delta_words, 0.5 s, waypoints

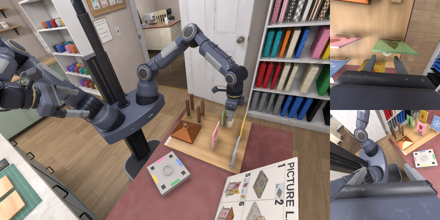R -363 261 427, 46 66 59, 54 31 -78, 110. L 247 563 568, 2 100 -1, 52 0 85, 52. Base. Camera 663, -12 63 77, 98 18 0

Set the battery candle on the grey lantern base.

R right 0 L right 3 down 12 away 10 tipleft 1 B500500500
